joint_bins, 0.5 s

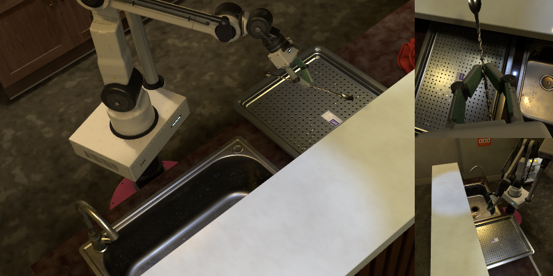R joints -22 4 110 -17 54 -153, 668 201 571, 63 1 -78, 2 -100 1, 6. Torso joints 264. Camera 1257 -974 1941, -43 47 -77, 84 53 -14

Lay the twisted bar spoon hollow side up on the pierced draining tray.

102 147 163 131 127 125 0 128
